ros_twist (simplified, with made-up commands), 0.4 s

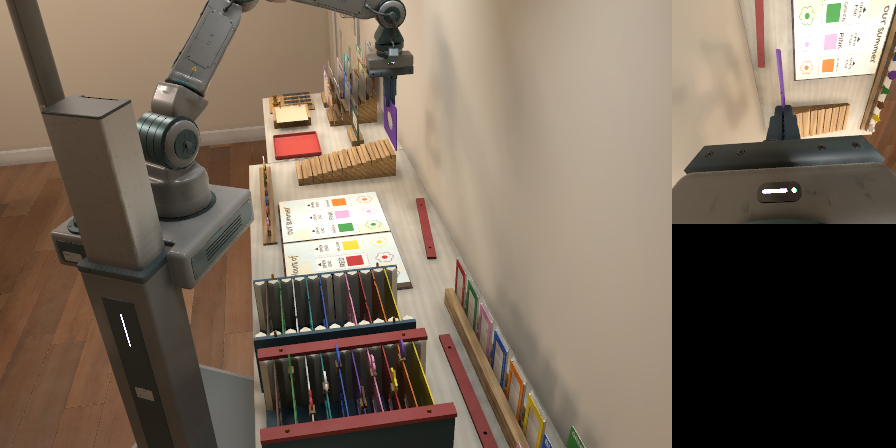R 484 -383 282, 0 0 -100, -47 88 0, 1. Base. Camera -981 -807 847, 79 32 -52, 34 -94 -5

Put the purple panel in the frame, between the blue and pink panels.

twist: {linear: {x: -0.229, y: -0.047, z: 0.001}, angular: {x: 0.00, y: 0.00, z: 0.00}}
gripper: {position: 0.000}
cmd_vel: {linear: {x: 0.000, y: 0.000}, angular: {z: 0.000}}
